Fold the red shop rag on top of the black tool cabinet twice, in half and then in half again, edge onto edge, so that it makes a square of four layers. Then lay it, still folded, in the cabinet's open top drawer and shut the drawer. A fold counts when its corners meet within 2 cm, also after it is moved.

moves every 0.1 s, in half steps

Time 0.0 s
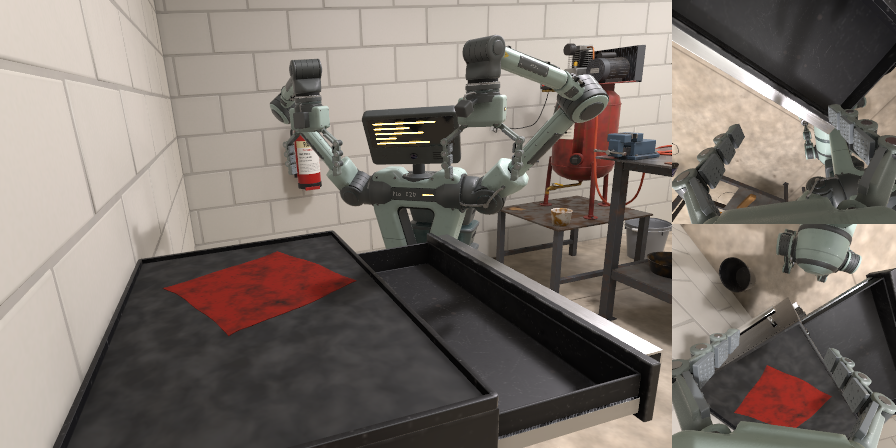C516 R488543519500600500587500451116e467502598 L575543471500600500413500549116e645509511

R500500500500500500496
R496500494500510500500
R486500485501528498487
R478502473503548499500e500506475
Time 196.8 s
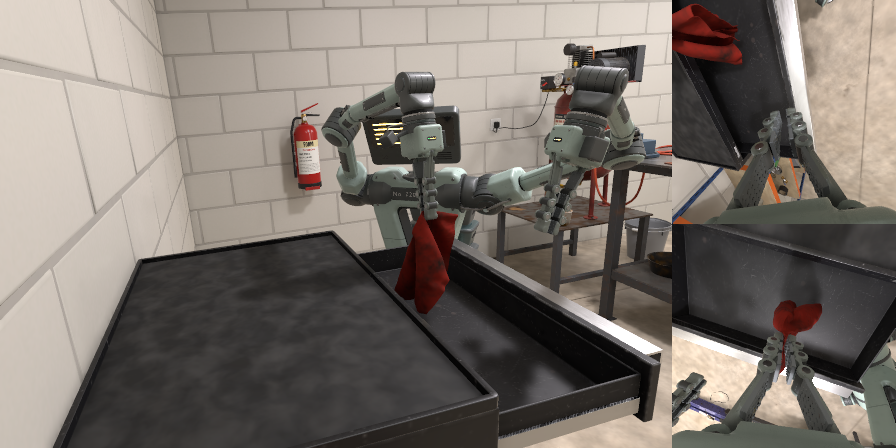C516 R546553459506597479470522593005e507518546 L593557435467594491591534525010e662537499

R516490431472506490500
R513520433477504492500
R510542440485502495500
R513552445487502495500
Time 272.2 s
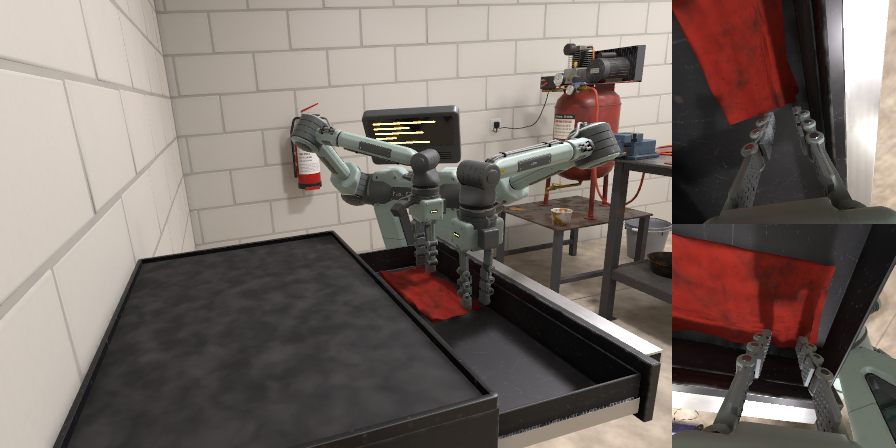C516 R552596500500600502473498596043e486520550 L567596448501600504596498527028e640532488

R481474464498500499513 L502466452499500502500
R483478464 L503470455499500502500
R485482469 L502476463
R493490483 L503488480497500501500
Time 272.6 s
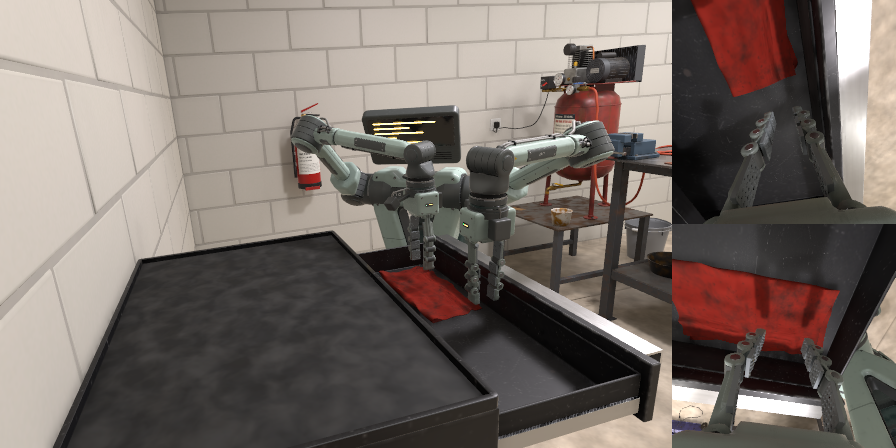C516 R548591493500600501473499596056e486521550 L567589438500600504596499527028e636531487

R498496495497500501500 L500496494
hold
R499500502
R500502500 L501500498
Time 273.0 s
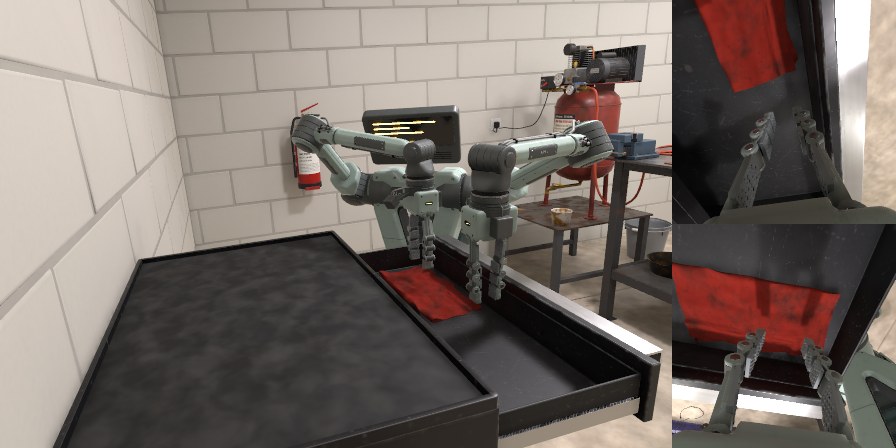C516 R548590492500600500473500596056e486521550 L567588438499600503596500527028e636531487

R501504490500498500500 L505494487
R500508481 L510486472
R499512472500496500500 L515480458498500499500
R499514468500494500500 L517476453
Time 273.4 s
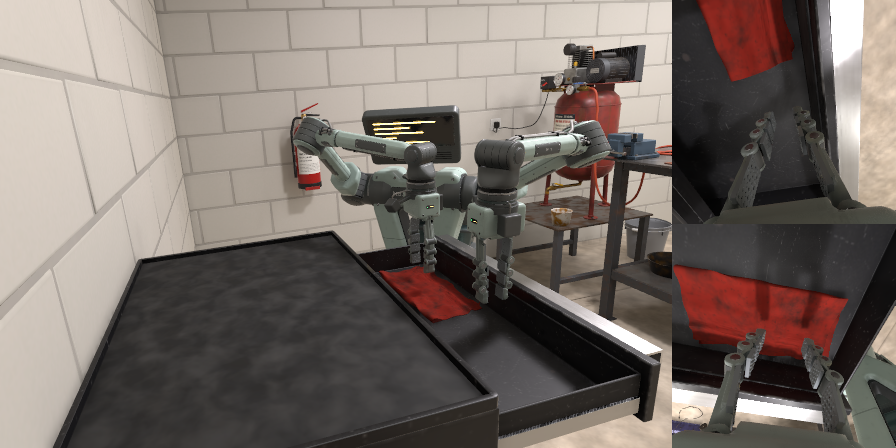C516 R548592488500600500471500596056e488523547 L569586432499600503596500527028e634531486

R499514466500496500500 L517474451496500499500
R499514466500496500500 L517474451
R500512470500496500500 L515478457496500499500
R500510477498496499500 L512482466
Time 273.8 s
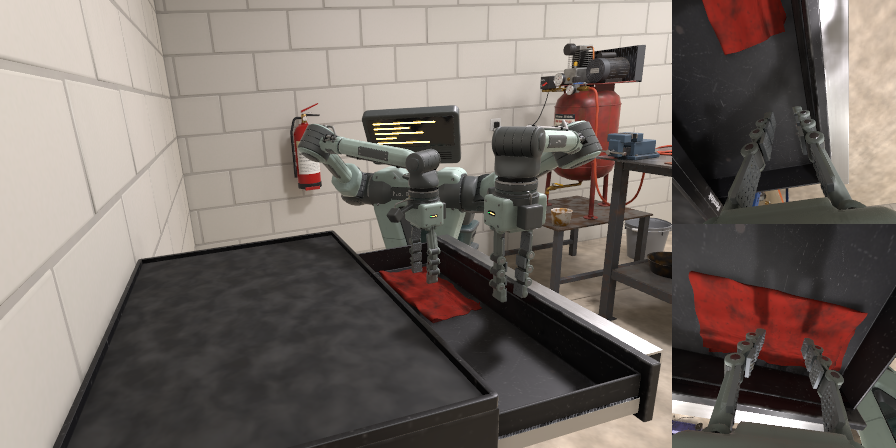C516 R548595481500600501468499595056e491527543 L573580421500600501596500527028e628531485

R500504487 L507490481
hold
R500500500
hold
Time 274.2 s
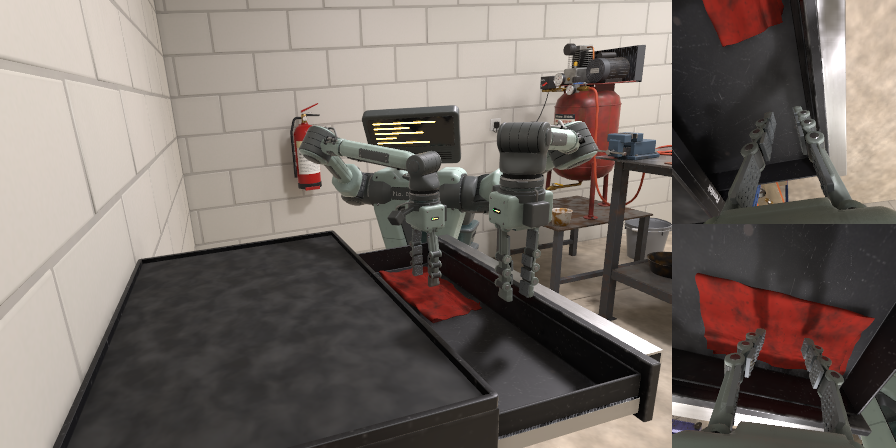C516 R548595479500600500467500594056e491527543 L574579419500600500596500527028e626531485

hold
hold
hold
R500498500
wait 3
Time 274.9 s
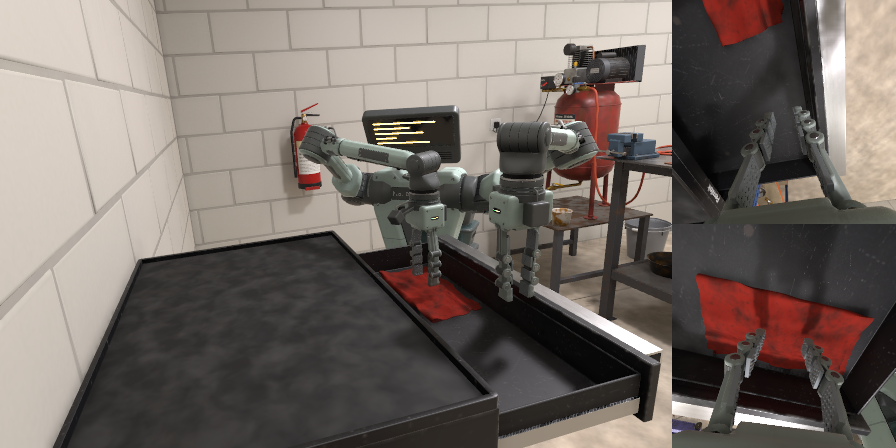C516 R548595479500600500467500594056e491527543 L574579419500600500596500527028e626531485

R499498515498500499494 L494504523503482499497
R498498529496502499483 L487510550504462499493
R499494540494502498500 L480512574505448498500
R501494547494502498473 L478516588509436499489
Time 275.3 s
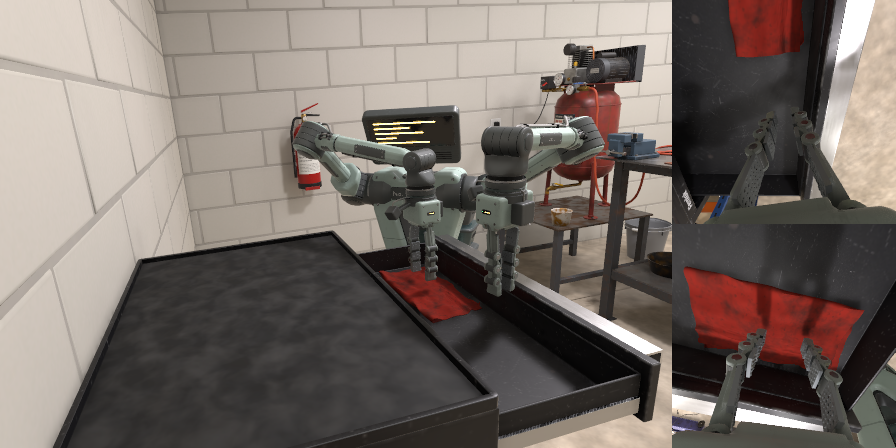C516 R547594486501600496468504595050e487524546 L570581431501600503583498555020e631529487

R499494551494502498500 L476518593511432500500e535494514
R499496551494502498476 L478520594511432500495
R501500545494502498500 L480522593510434497500
R501504539494502498492 L483524590510434495497
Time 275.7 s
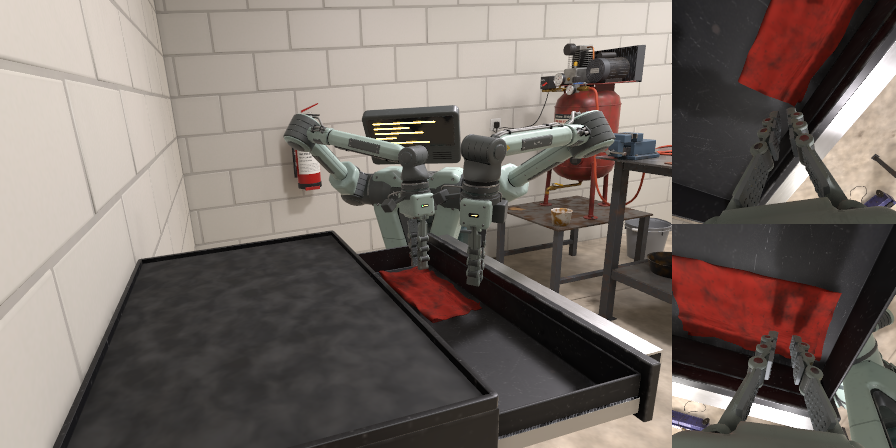C516 R547594497502600491470509595019e481520553 L566586452499600510545492589010e638527491

R500510532496502499500 L487526586511436493500
R500514530498504499492 L489528585512440491500
R501514528499504497500 L490530583513440492500
R501514526497502497493e492490516 L490530581513442494493
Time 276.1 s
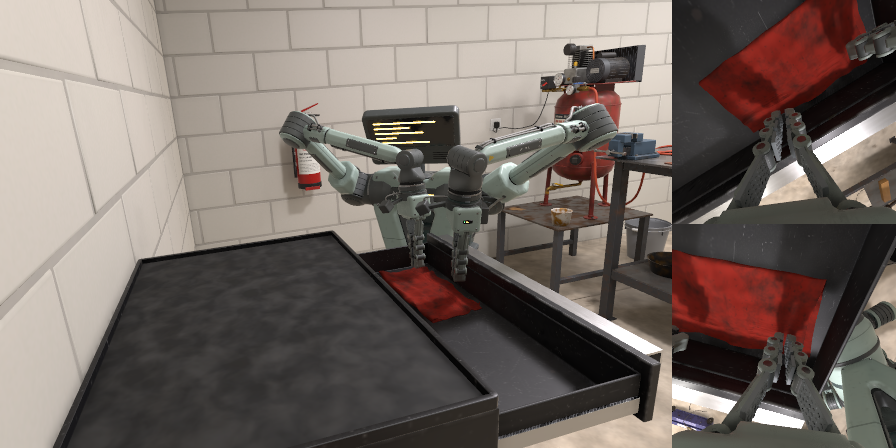C516 R548597503504599488473512595003e477518557 L563592471498599517499483599005e641524494

R500514523 L492530576512448496500
R502514520498502499500 L496526564510458497500
R500516511 L501520540507476498500
R501516503 L504516518
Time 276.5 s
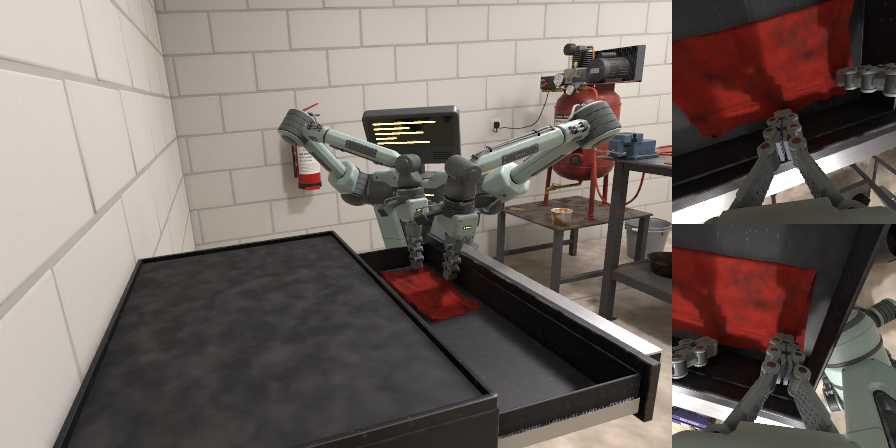C516 R548600507504599486474514595000e476516560 L563598483496597522474478594000e645523497

R500516500 L505514510502498501500
R500514500 L506512508
L504506506
hold
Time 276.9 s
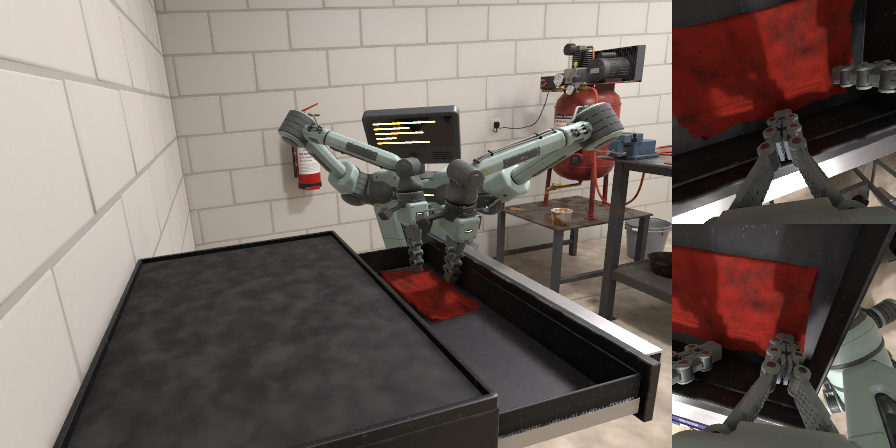C516 R548602507504599487474514595000e477517559 L564600484495597522474477594000e646523497

R500504500
hold
L501502498
L501506498
L498512499
L498514499
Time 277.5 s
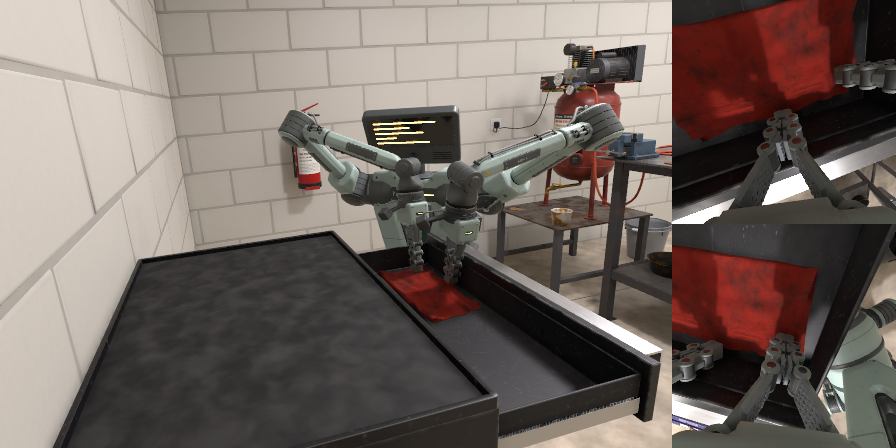C516 R548602507504599487474514595000e477517559 L564601484495597522474477594000e646524496

L500512500
hold
hold
hold
L499504504
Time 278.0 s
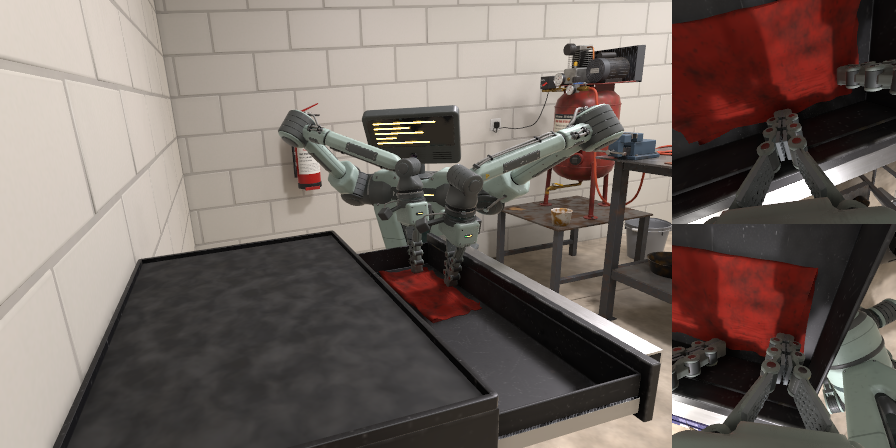C516 R548602507504599487474514595000e477517559 L564602484495597522474477594000e646524496

L497504509
L495502513
L495502513
L495504513
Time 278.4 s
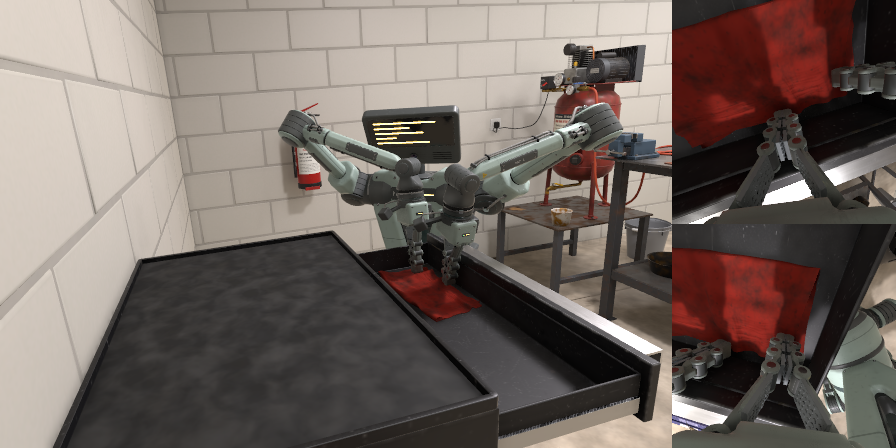C516 R548602507504599487474514595000e477517559 L563602487495597522474478594000e645524496

L496504511
L497502508
hold
hold
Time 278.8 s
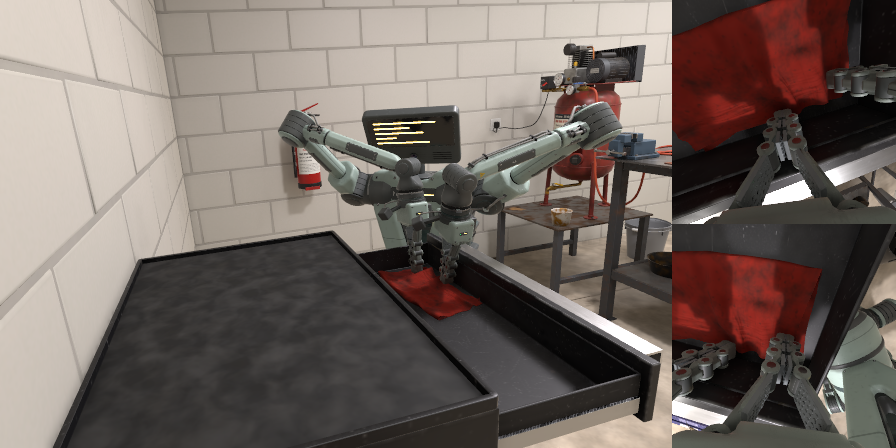C516 R548602507504599487474514595000e477517559 L562602488495597522474478594000e645523497

hold
L502504494
L504504489
L505502485
L505502485
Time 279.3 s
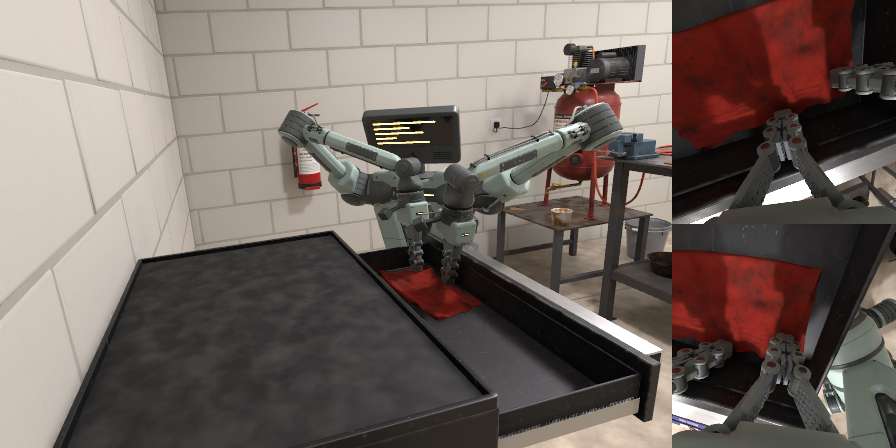C516 R548602507504599487474514595000e477517559 L563602486495597522474477594000e645524496

L505504485
L505500485
L503486486498504499500
L496472486497512501510
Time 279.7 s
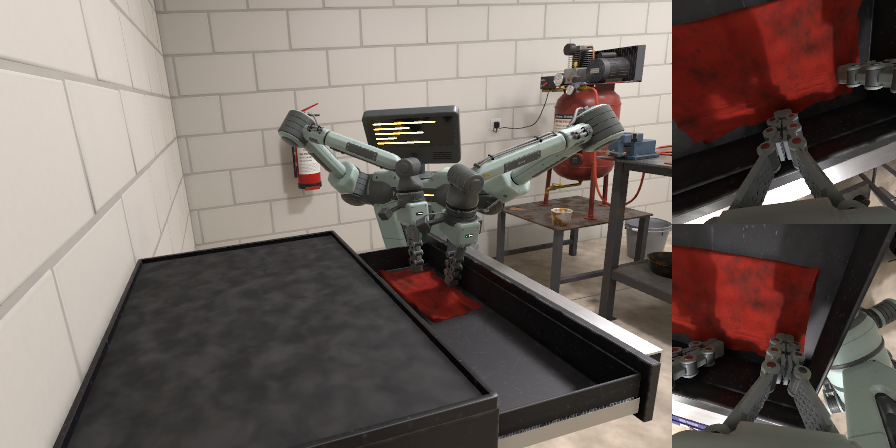C516 R548602507504599487474514595000e477517559 L564601483495597522475478594000e646524496

L493464472492536506509
L494466456487562508514
L497472448486576510500
L497480442488580509521
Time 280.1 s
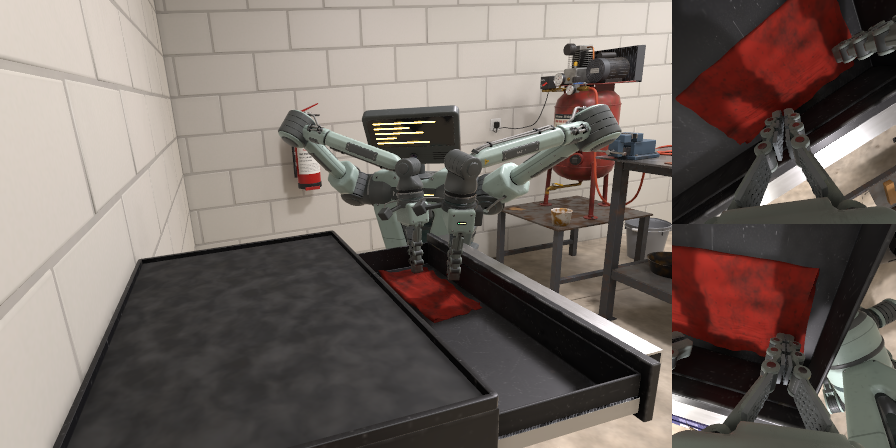C516 R548602507504599487474514595000e477517559 L563594475498599515517485597009e644525495

L502490435487580506500
L506500430488580504506
L509506427487578502500
L510510429487576502504
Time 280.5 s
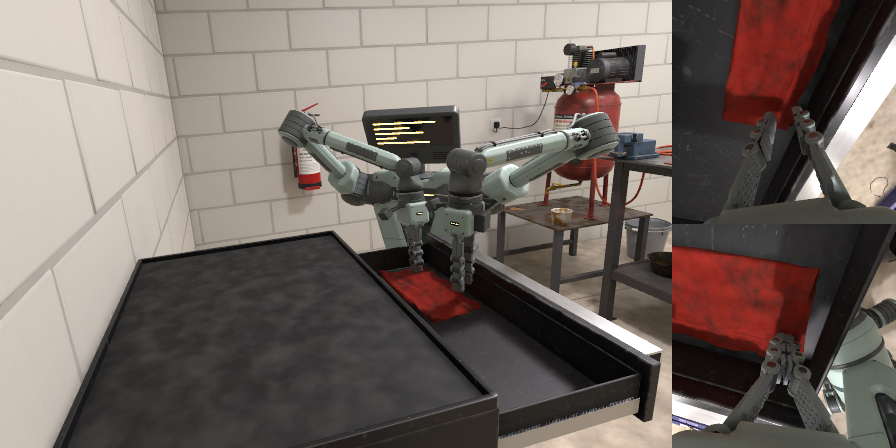C516 R548602507504599487474514595000e477517559 L564593460501600507570494571027e641528491

L509508439488566504500
L507508450490552505500
L504504472495530502500
hold
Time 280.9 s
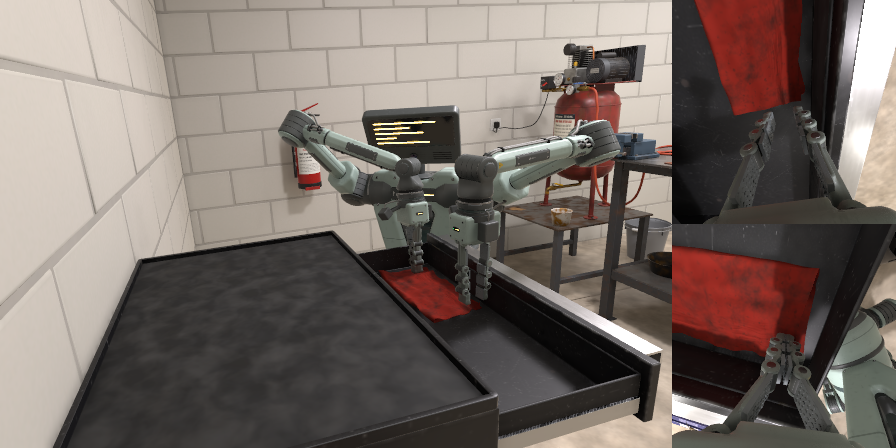C516 R548602507504599487474514595000e477517559 L565594449500600501592500539030e641532489

L500500500
L500502500
hold
hold
R500488500 L492504506500506500500
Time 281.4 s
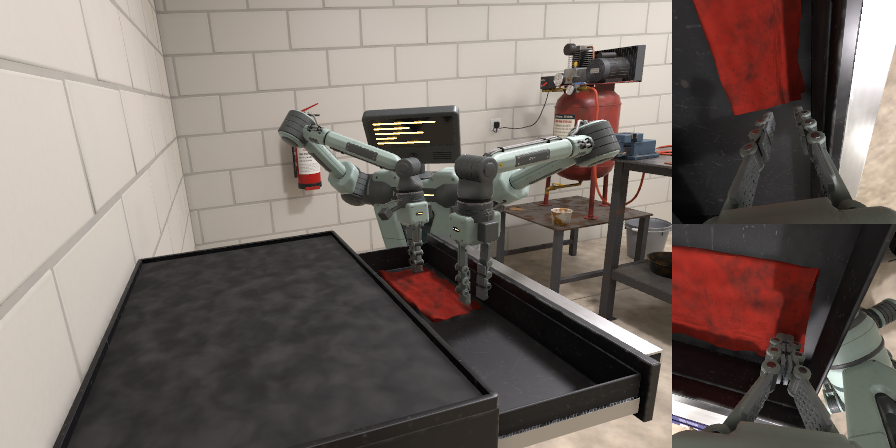C516 R548602507504599487474514595000e477517559 L565594449500600500592500539030e641532489

R496476499501500503500 L481506510500512500500
R477474492504500508500 L473508516500510500500
R456480487505500515500 L469512517500506500500
R443488482507500517500 L469514517
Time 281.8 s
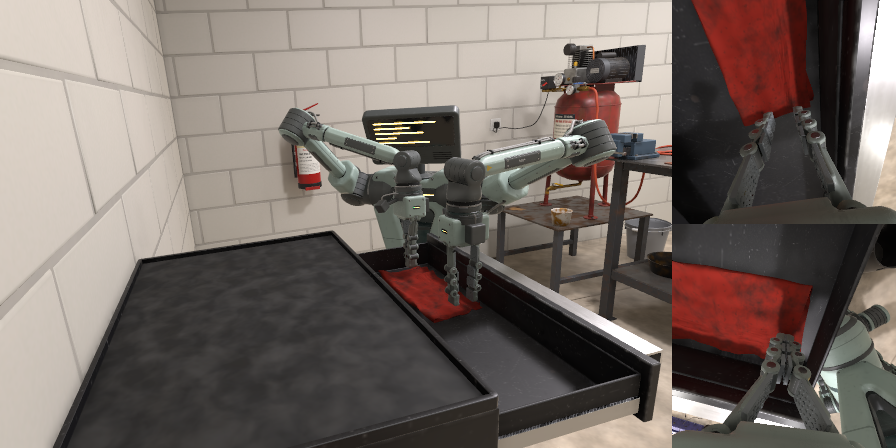C516 R543597505498599489473510596000e477516560 L560596452500600500595500532030e637531488

R443494482506502519500 L473514518
R460504488505502515500 L481514512
R479514495504500508500 L489514507
R492520497 L497514503
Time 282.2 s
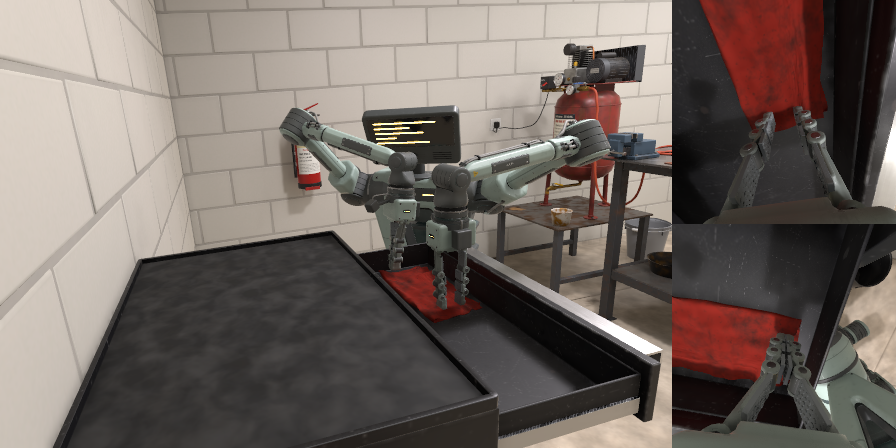C516 R534598502488599493473503596000e477516559 L555600455500600500595500532030e634531487

R498520499 L500512500
R500518500 L501510498
R500516500 L500510500
R500510500 L500506500
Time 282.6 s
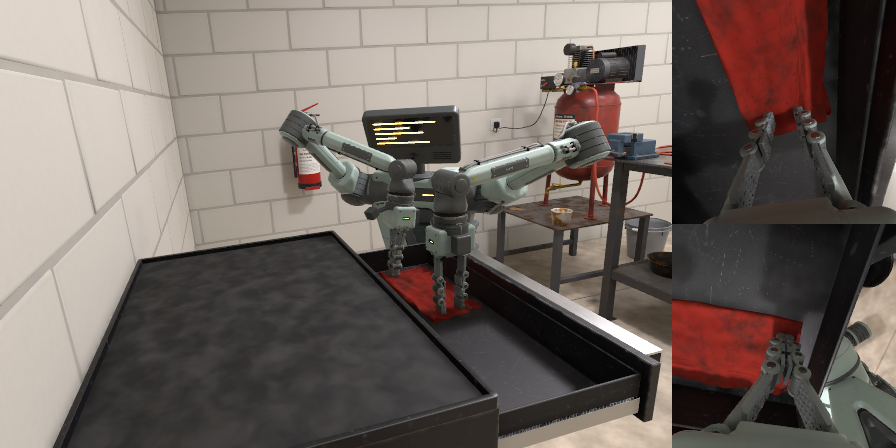C516 R533602502488599493473503596000e477517558 L555602455500600500595500532030e634531486

hold
hold
hold
R494504492 L493502491
R487504483 L487502483
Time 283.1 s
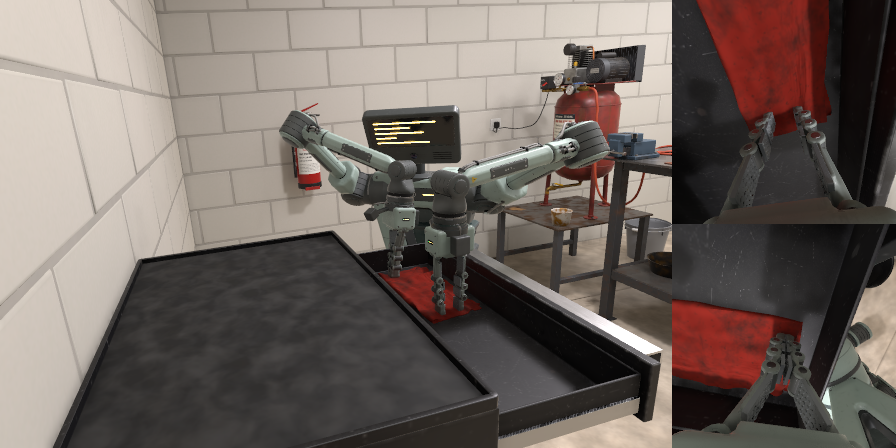C516 R533602501488599493473503596000e477518558 L554602453500600500595500532030e633531486

R482504479 L484502480
R482504479 L484502480
R482504479 L484502480
R484504480 L486502480
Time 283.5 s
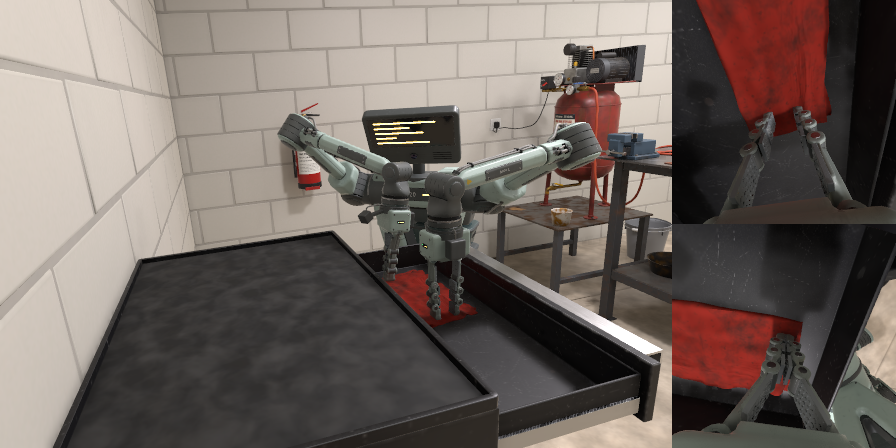C516 R529602497488599493473503596000e476519557 L551602449500600500595500532030e628532485

R489504488 L491502488
hold
L498502499
hold
L498500499
L502488501
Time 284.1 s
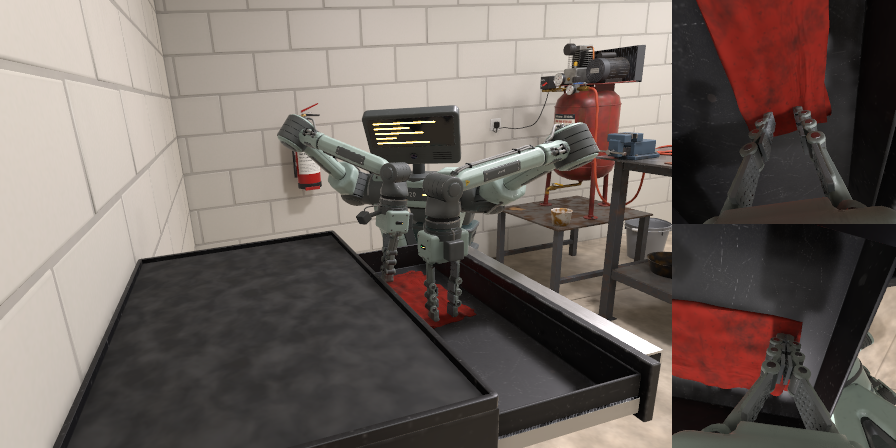C516 R528602496488599493473503596000e476520556 L550602448500600500595500532030e627532484

L507474505499502502514
L520476515497504508500
L533488526497506509520e566510512
L534498529497506509500
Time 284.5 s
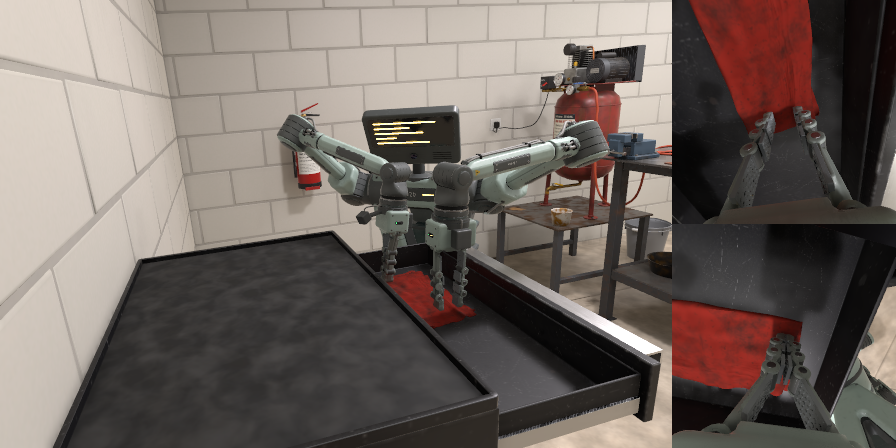C516 R528602496488599493473503596000e476520556 L554598452496600498596505529030e635532487

L527506524500506506500
L517514517501504503500
L510518508
R498504499 L503512503
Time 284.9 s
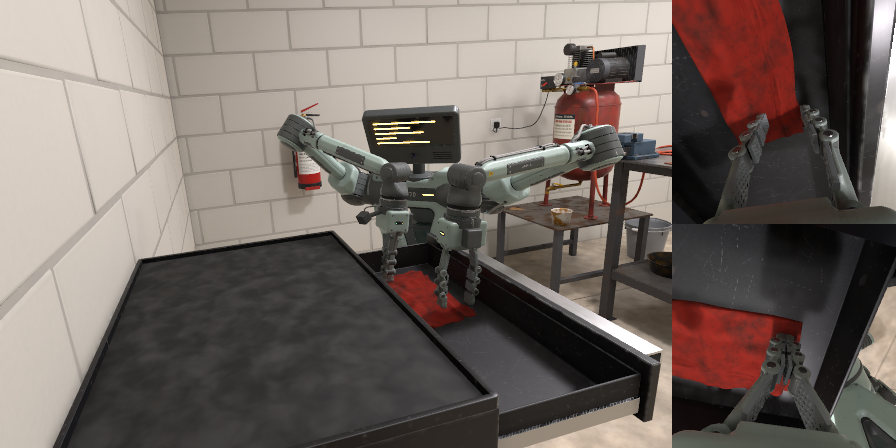C516 R528602496488599493473503596000e476520556 L559600456492600498596508527050e643534488

hold
L500500500
hold
L501500498
L499504496
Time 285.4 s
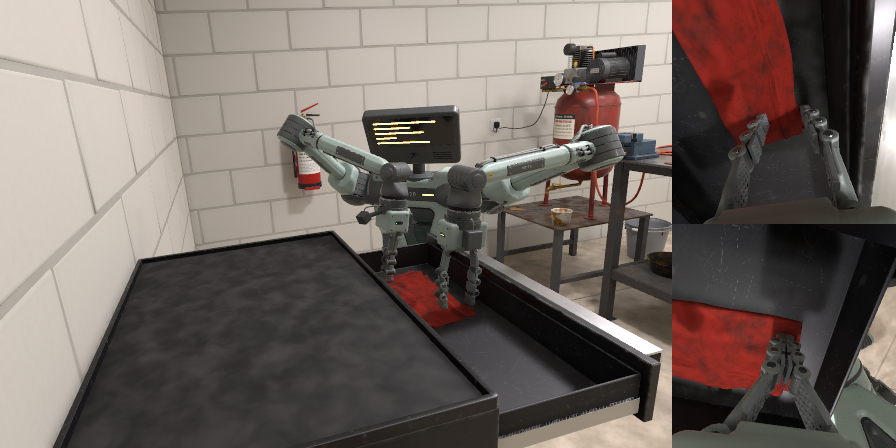C516 R528602496488599493473503596000e476520556 L559600456493600498596508527050e643534488

L499508491
L501506485
L503502484
L505500485
